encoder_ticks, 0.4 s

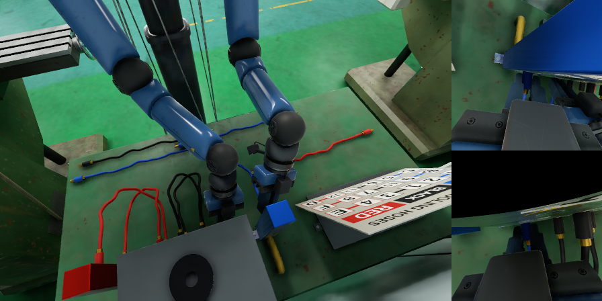R joints -31 27 59 -24 -67 34, 623 15 64, 48 -15 -87, 1 -98 17, 15. L joints -2 13 89 17 -72 7, 620 133 124, 49 -30 -82, 1 -94 34, 15. Torso joints 806. Base. Camera 727 11 667, -49 11 -87, 28 96 -4
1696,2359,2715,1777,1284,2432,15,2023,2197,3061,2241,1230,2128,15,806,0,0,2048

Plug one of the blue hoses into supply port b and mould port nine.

1686,2328,2768,1766,1273,2440,0,2020,2169,3099,2234,1237,2133,0,806,2,0,2048
